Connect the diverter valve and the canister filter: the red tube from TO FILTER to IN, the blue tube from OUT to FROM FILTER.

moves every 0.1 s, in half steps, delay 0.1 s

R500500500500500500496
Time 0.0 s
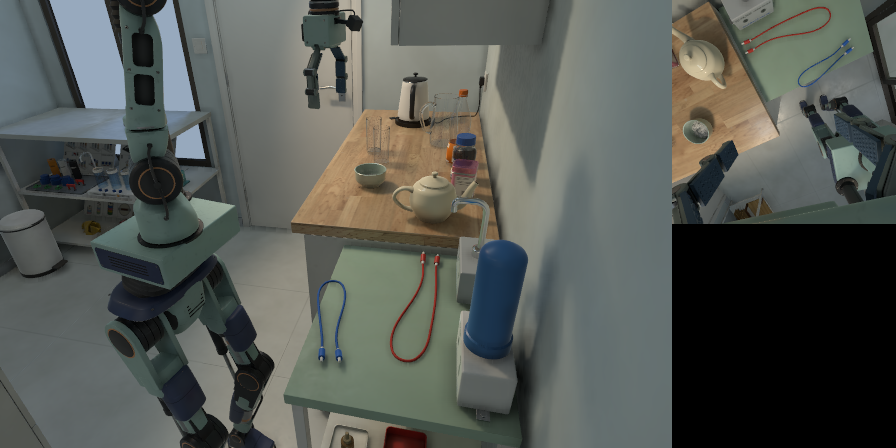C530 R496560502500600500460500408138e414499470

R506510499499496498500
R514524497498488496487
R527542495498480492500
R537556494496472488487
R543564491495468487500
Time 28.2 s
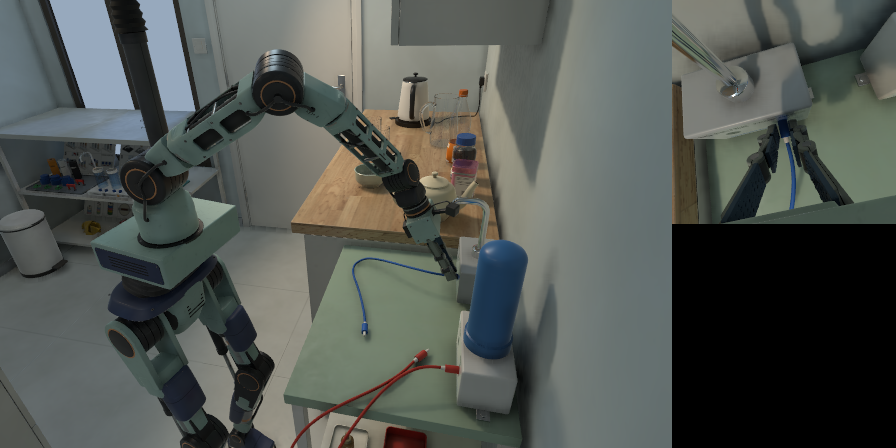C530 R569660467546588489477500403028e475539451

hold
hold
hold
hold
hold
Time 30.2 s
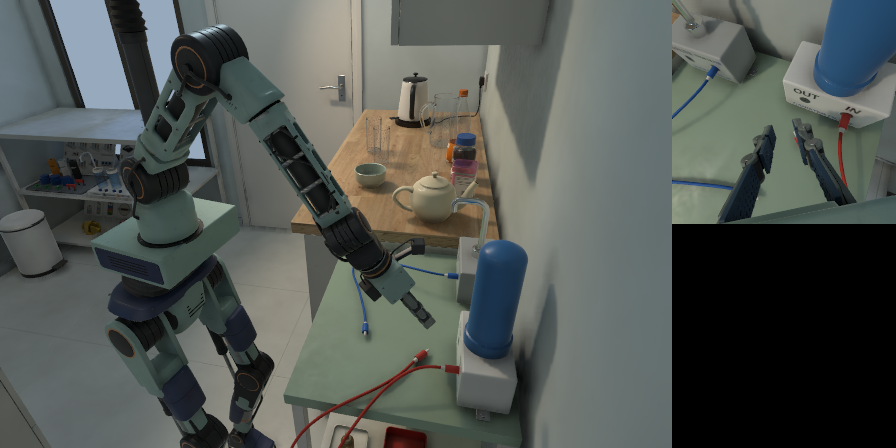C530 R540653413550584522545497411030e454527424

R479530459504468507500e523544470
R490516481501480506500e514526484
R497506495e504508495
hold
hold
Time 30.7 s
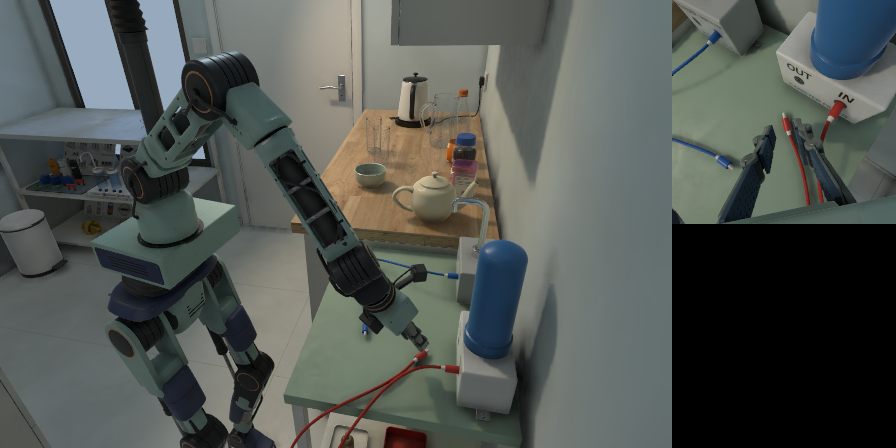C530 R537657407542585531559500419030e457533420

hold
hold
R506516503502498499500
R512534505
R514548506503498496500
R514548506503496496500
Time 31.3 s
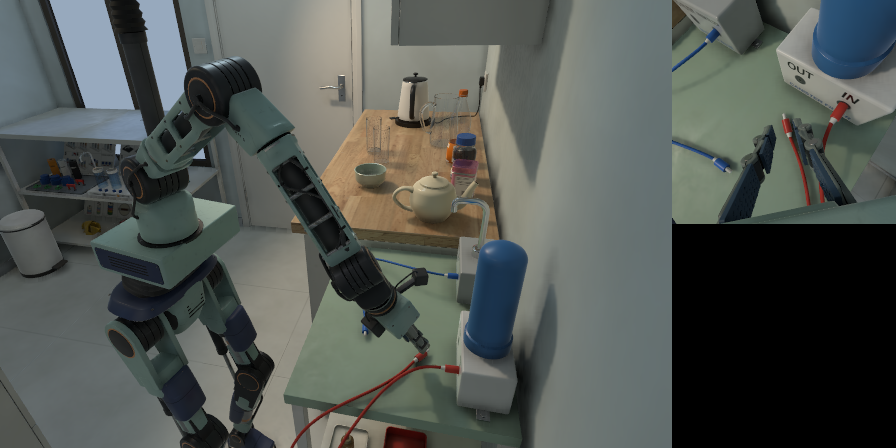C530 R539663408543585532560500420030e459538417

R510540506
R507530505
R505518504
R503510501
hold
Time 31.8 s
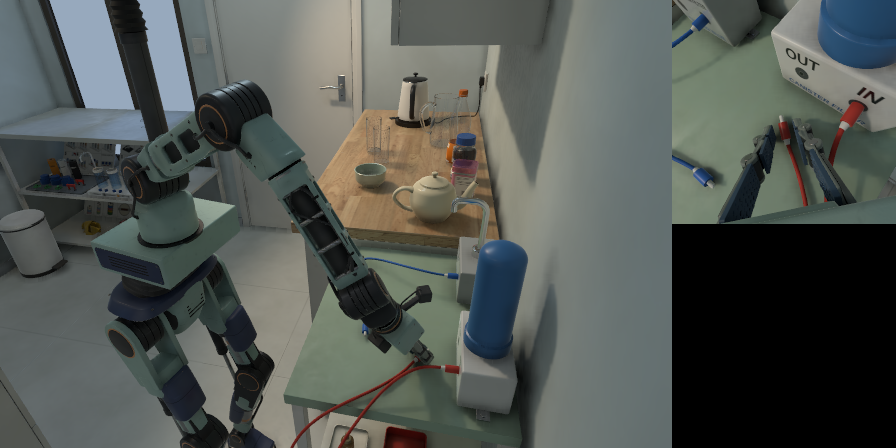C530 R541670409543584533561500421030e462544414

hold
R500500500500500500470
hold
hold
hold
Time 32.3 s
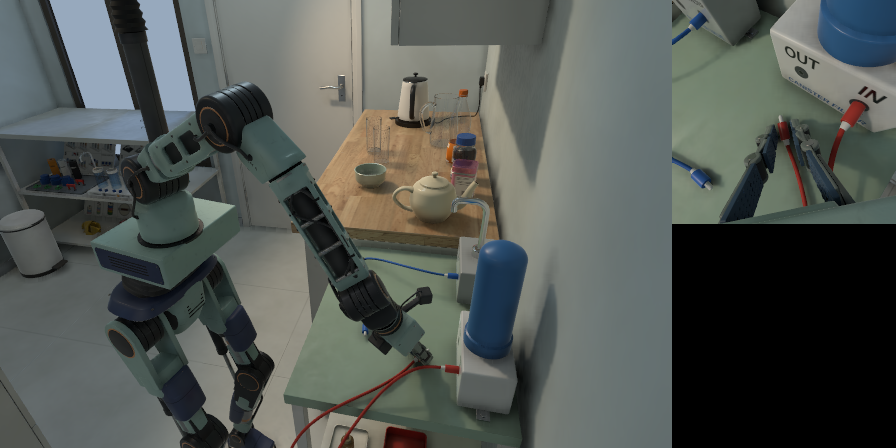C530 R541671409543584533561500421014e462544414

hold
hold
hold
hold
R501478502500502500500
R501454506500506500500
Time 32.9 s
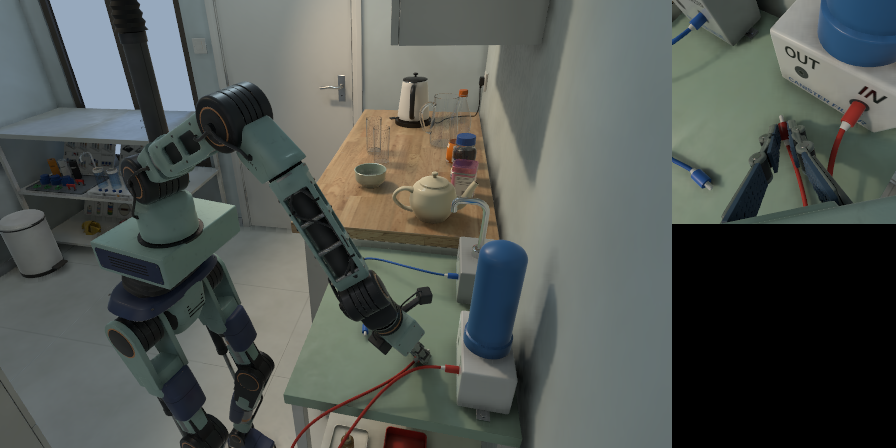C530 R541669409543584533560500420013e461543415

R503426514498512501500
R509414525498518501500e481428558
R515418546499524503500
R520438569499528503500
R526464584499528503500
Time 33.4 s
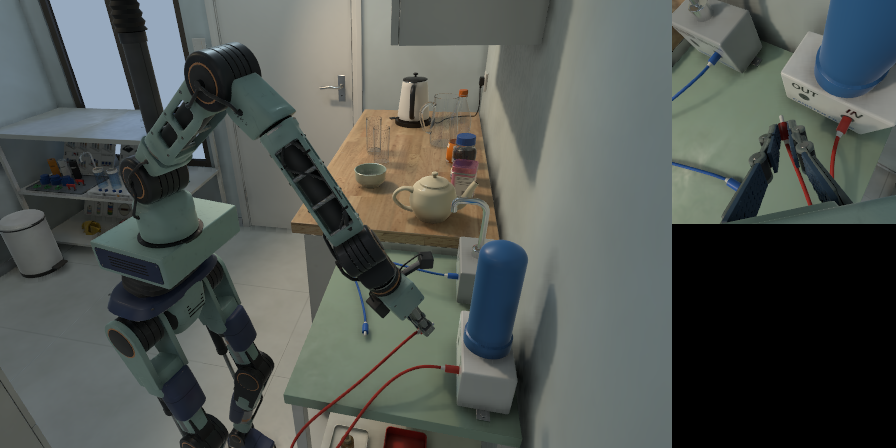C530 R544649419548585523544500410013e456526430

R527484594499524503500
R529498598499522503500
R529500598499522503500
R529500598499522503500
R529498598498524501500
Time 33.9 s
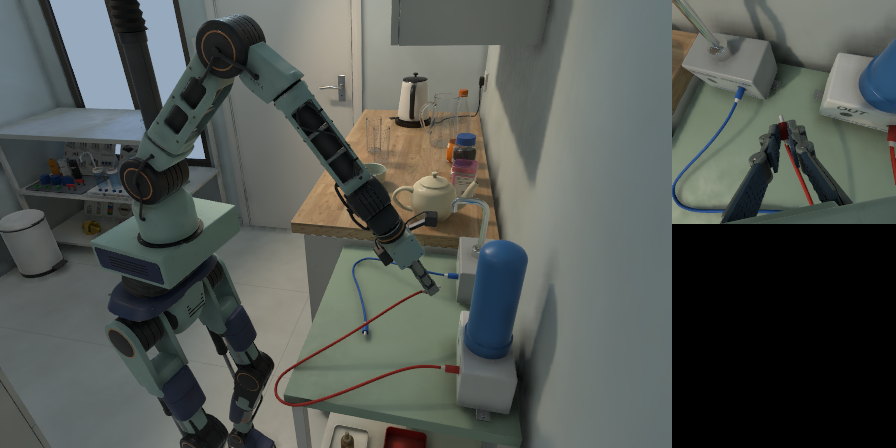C530 R551647443549586513526500403013e460521449

R530498600498524501500
R533498602500524500500
R541498607500524500500
R546494614502522499500
R539500608500524500500e494548657
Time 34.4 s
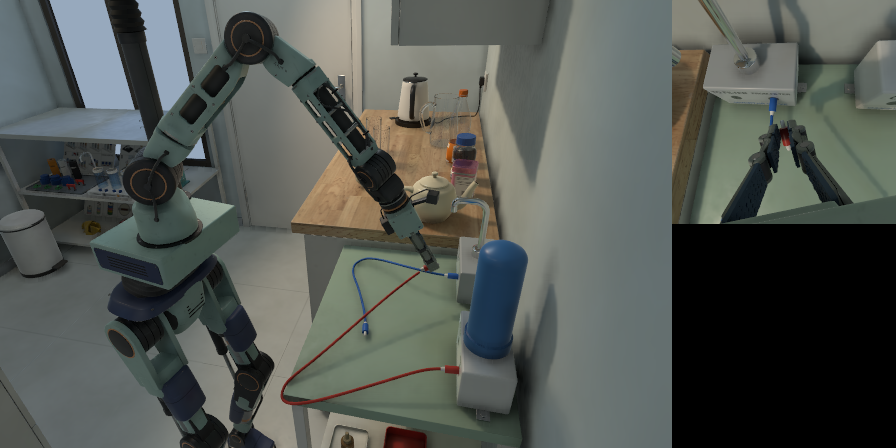C530 R558647469549587502504500400000e463525483

R527508585498524501500
R516504548500514500500
R506502515
hold
hold
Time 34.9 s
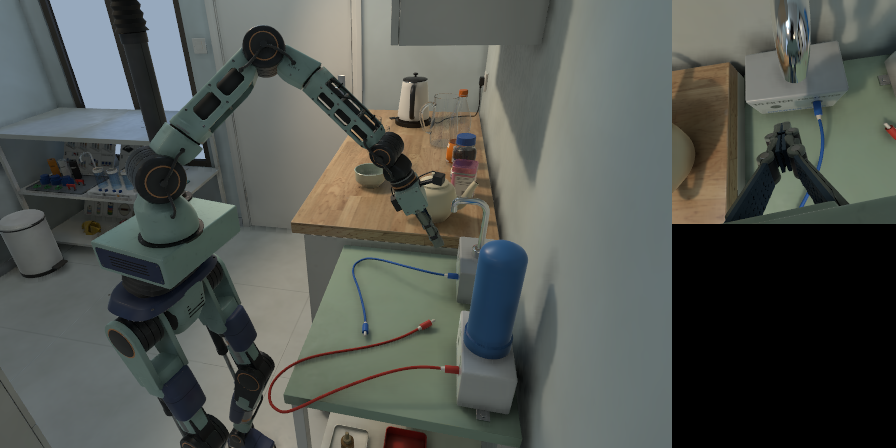C530 R563648484548588496491500400000e461533501

hold
R491500478499496498510
R482500453500490496500
R475498434502486495500e505456398
R472498429502484495500e501458382
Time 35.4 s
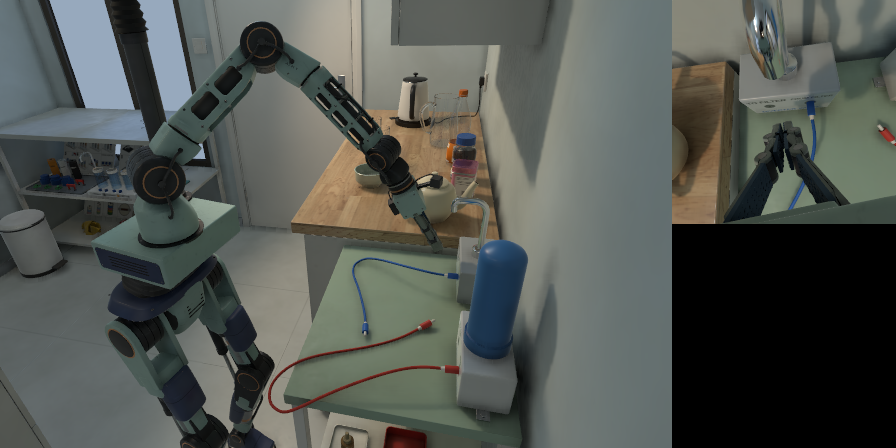C530 R560649477550586498496500400010e462527488

R472498433499484494505e497464373
R476498445500486496500e493476384
R480500458501490497500e492486394
R483504464501490497500
R483502464501490497500
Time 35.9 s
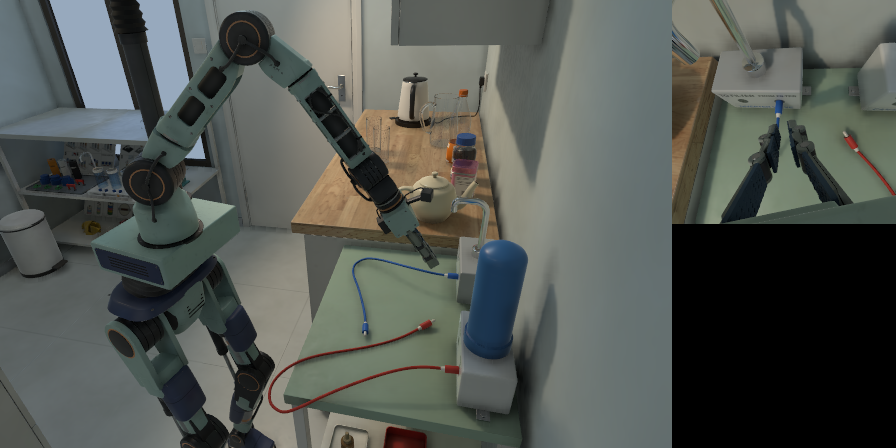C530 R554648462554584504507500400015e460521456

R483500459501490497506
R478502450502488495500
R475508439503484494500
R473510426503484492506
R469526424503480492500
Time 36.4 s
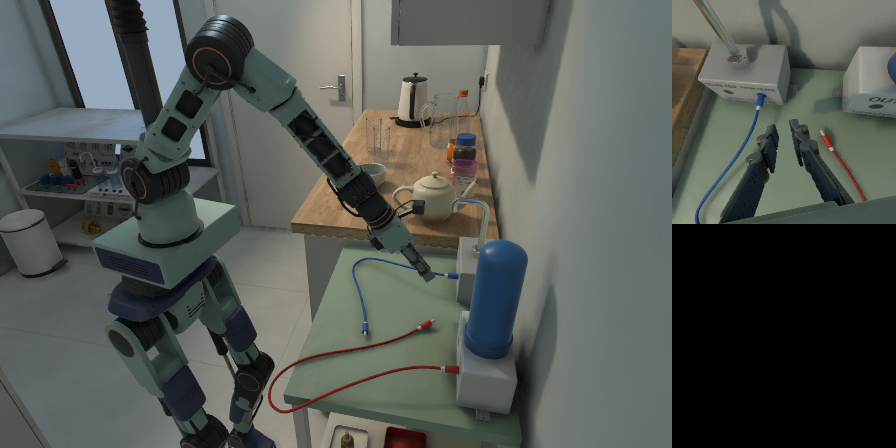C530 R548649448557581511519500402023e452526424

R467536420504478491504
R474536433505482493500
R481530456502488495500
R491518482
hold
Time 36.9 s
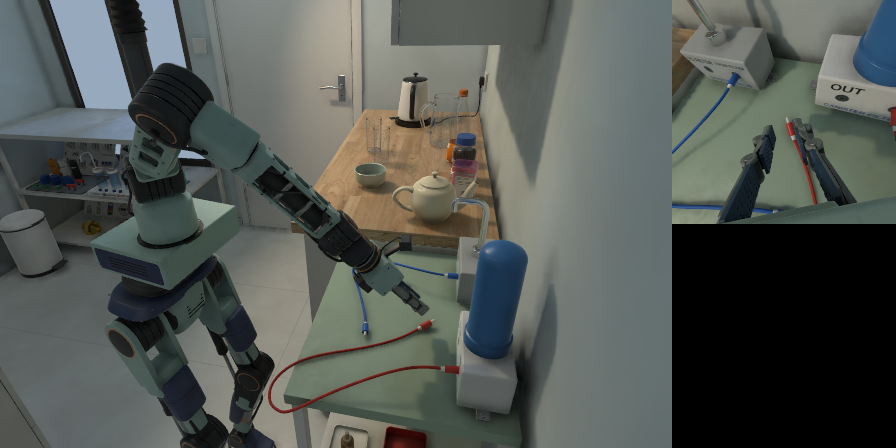C530 R541657432560577521533500406030e442538401

hold
hold
R507518501501496497500
R513534500503494496500
R517544498504492495500
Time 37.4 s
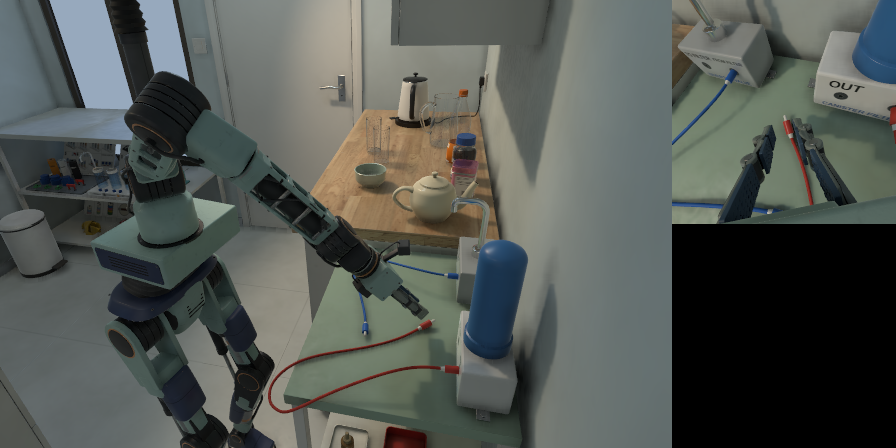C530 R543661432560576523535500406030e443543398

R517544502502492495500
R513538504
R511530503
R508518503
R503510501
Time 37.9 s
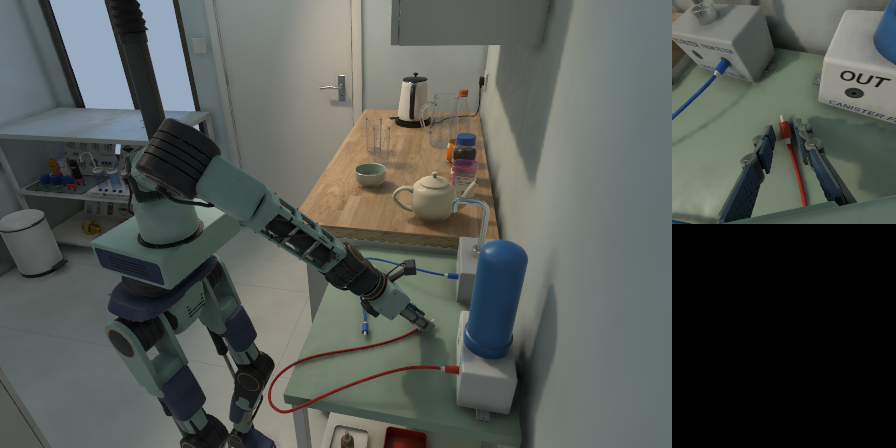C530 R546670432561575526539500408030e445555393

R500504500
hold
hold
R501500502502500499470
hold
R500500500500500500500
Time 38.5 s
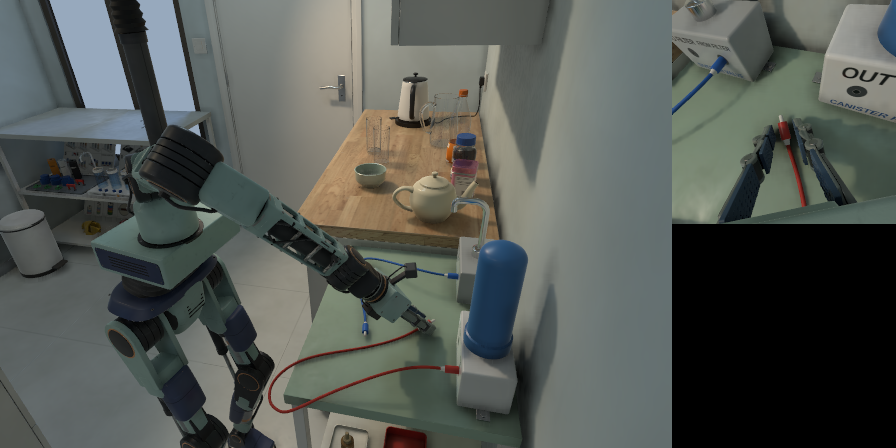C530 R546671432562574526538500408027e445556393

hold
hold
hold
hold
hold
R496478500
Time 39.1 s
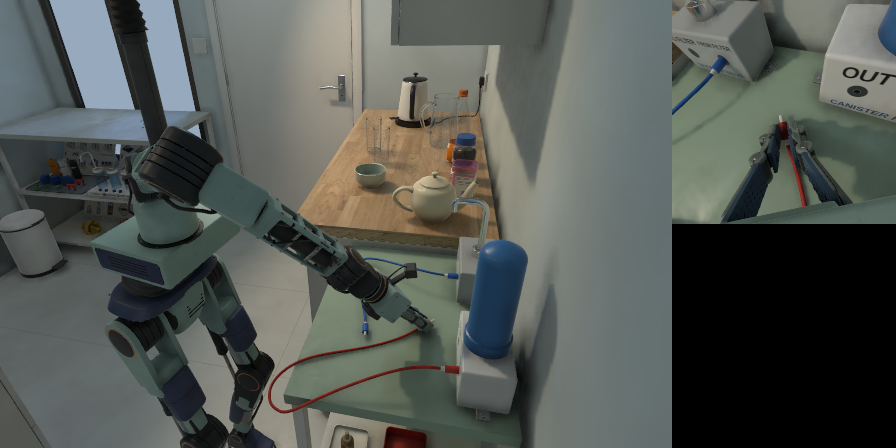C530 R546671432561575526538500408013e445556393

R489456501497502504500
R472434503497504511500
R457422504495506516500
R444418505493506517500
R438418507492506520500
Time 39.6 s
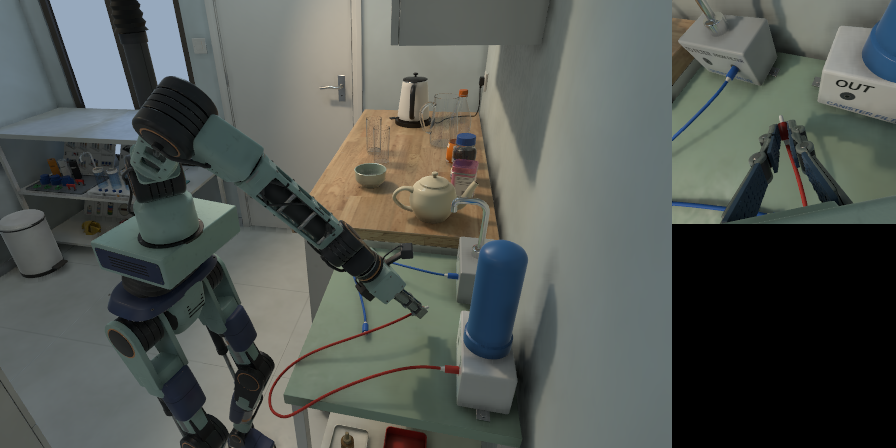C530 R539656433557580521535500406013e443530410

R437420508493508522500
R437418508492508520500
R436418507494508519500
R433420506495508521500
R434420508495506521500
